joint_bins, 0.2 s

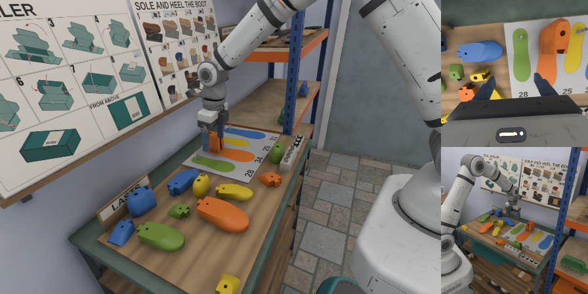R joints -11 33 97 0 44 -3, 628 112 133, 9 2 -100, 25 -97 1, 84. Torso joints 482. Base. Camera 145 565 501, 61 -61 -51, -73 -68 -7

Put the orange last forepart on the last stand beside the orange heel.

110 119 144 126 127 147 195 128 128 128 128
